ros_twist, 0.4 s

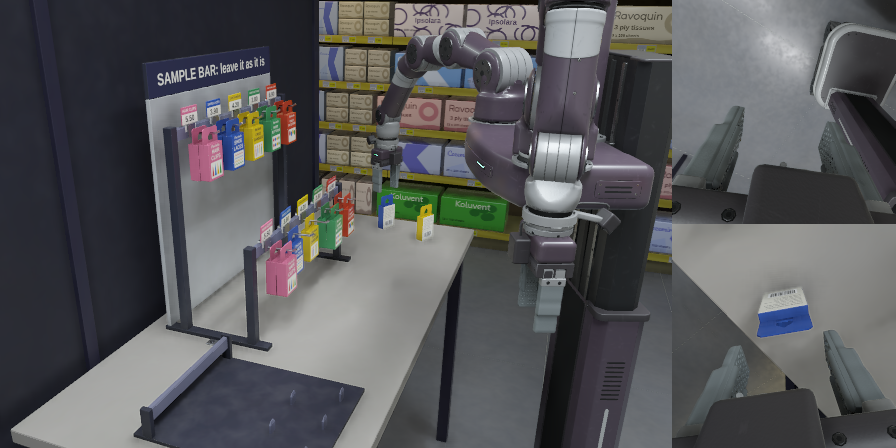R 273 -648 935, 0 0 -100, 74 68 0, 66. L 135 418 1070, 0 0 -100, 0 -100 0, 66. Base. Camera 416 1184 1480, 1 -94 -35, -100 -1 1

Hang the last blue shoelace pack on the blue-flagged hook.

right_twist: {linear: {x: -0.005, y: 0.012, z: -0.034}, angular: {x: 0.00, y: 0.00, z: 0.00}}
right_gripper: {position: 0.063}
left_twist: {linear: {x: 0.000, y: 0.000, z: 0.000}, angular: {x: 0.00, y: 0.00, z: 0.00}}
left_gripper: {position: 0.066}
cmd_vel: {linear: {x: 0.000, y: 0.000}, angular: {z: 0.000}}
